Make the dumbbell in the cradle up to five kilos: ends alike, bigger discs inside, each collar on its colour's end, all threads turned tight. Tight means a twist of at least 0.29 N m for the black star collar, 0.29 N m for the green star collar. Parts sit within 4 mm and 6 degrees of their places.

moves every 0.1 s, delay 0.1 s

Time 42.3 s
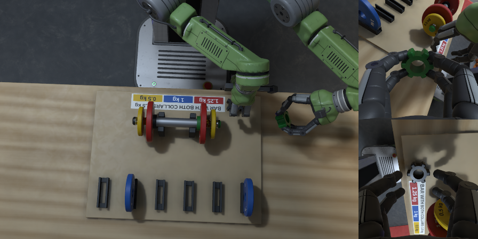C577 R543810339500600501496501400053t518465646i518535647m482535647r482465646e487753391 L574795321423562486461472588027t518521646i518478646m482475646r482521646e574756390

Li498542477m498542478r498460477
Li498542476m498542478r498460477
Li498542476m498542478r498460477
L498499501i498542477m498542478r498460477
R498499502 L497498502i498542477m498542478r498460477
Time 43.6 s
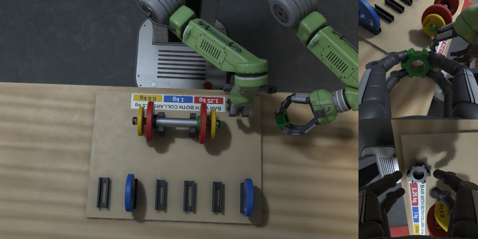C577 R543814339500600501496501400053t518465646i518535647m482535647r482465646e487759391 L573795321423562486461471588027t518521646i518478646m482475646r482521646e574757390

R499524501i500495500m500495500 Li498542476m498542478r498460477
R498519501i500496499m500496499r500504499 Li498542476m498542478r498460477
R498512501t500510498i500485497m500485497r500514497 Li498542476m498542478r498460477
R499505501t500501500i500498500m500498500r500501500 Li498542476m498542478r498460477
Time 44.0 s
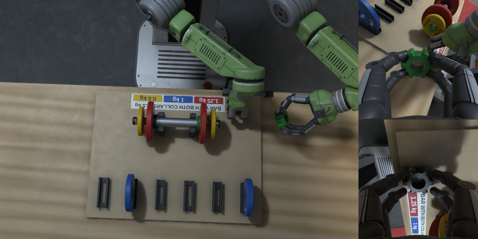C577 R543822339500600501497501400044t518470646i518530647m482530647r482470646e487762391 L573795321423562486461472588027t518521646i518478646m482475646r482521646e574757390

Ri500502501m500502501 Li498542476m498542478r498460477
Ri500507501m500505501 Li498542476m498542478r498460477
Rt500509498i500488497m500488497r500511498 Li498542476m498542478r498460477
Rt500522493i500469488m500469488r500530489 Li498542476m498542478r498460477
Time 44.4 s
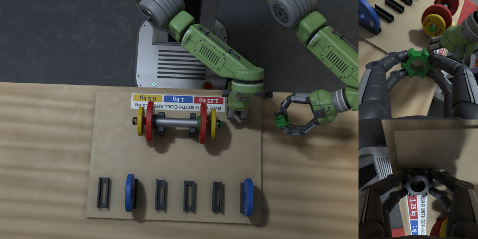C577 R543824339500600501497501400041t518471646i518528647m482528647r482472646e486763392 L573795321423562486461472588027t518521646i518478646m482475646r482521646e574757390

Rt500502500i500498500m500498500r500502500 Li498542476m498542478r498460477
Rt500504499i500493498m500492498r500509498 Li498542476m498542478r498460477
Rt501517494i500477491m500476491r500525491 Li498542476m498542478r498460477
Rt501528488i500461480m500460480r500540480 Li498542476m498542478r498460477
